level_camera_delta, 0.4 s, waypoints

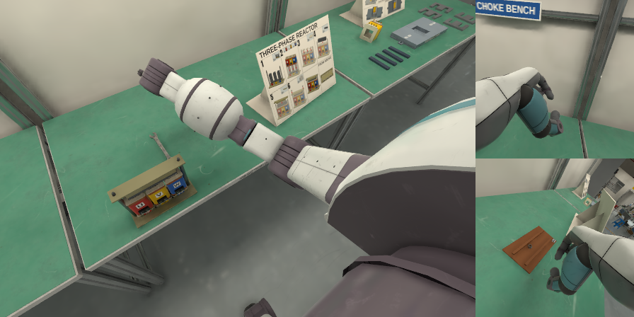R -162 636 645, -2 100 1, 68 1 74, 11, tips 24 36 134, 26 79 135, 9 54 93. L -790 357 212, 12 67 73, 84 32 -43, 18, tips 24 -31 134, 25 -86 135, 8 -54 93. Base. Camera 1501, 0 83 55, 100 0 0

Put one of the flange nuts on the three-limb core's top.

R519558568499525497498t500502499i500499500m500501500 L500500500500500500501t500501500i500500500m500500500 B500500500
